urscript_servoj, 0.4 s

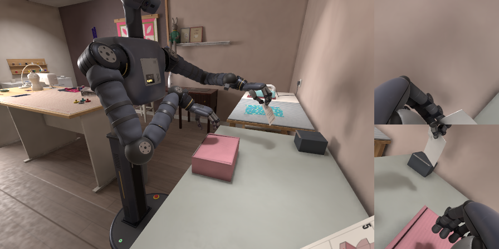R joints 31 12 -75 129 -9 -97 66, 373 71 1000, 20 17 -97, 95 21 23, 50, tips 15 15 124, 21 79 125, 4 79 126, -12 79 121, -28 82 109. L joints 41 60 -51 117 11 -43 55, 610 238 1099, 59 -4 -81, -78 25 -58, 0, tips 15 -42 123, 21 -52 125, 4 -53 124, -13 -47 121, -28 -51 110. Torso joints 801. Base. Camera 602 -665 1316, -39 84 -37, 91 42 -1
servoj([0.5466, 0.2167, -1.3032, 2.2445, -0.1654, -1.6919, 1.1565]) # right
rq_move(124) # right
set_thumb([0.015, 0.015, 0.124]) # right
set_index([0.021, 0.079, 0.125]) # right
set_middle([0.004, 0.079, 0.126]) # right
set_ring([-0.012, 0.079, 0.121]) # right
set_little([-0.028, 0.082, 0.109]) # right
servoj([0.7183, 1.0526, -0.8833, 2.0477, 0.1865, -0.7472, 0.9547]) # left
rq_move(255) # left
set_thumb([0.015, -0.042, 0.123]) # left
set_index([0.021, -0.052, 0.125]) # left
set_middle([0.004, -0.053, 0.124]) # left
set_ring([-0.013, -0.047, 0.121]) # left
set_little([-0.028, -0.051, 0.110]) # left
set_torso([0.801])
set_base([0.000, 0.000, 0.0000])

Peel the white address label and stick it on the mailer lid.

servoj([0.5475, 0.2171, -1.3009, 2.2424, -0.1623, -1.6896, 1.1559]) # right
set_ring([-0.012, 0.080, 0.122]) # right
set_little([-0.027, 0.082, 0.109]) # right
servoj([0.8835, 1.1711, -0.9816, 2.2114, 0.6713, -0.8534, 0.6645]) # left
set_thumb([0.017, -0.058, 0.117]) # left
set_index([0.020, -0.042, 0.121]) # left
set_middle([0.004, -0.047, 0.121]) # left
set_little([-0.028, -0.050, 0.110]) # left
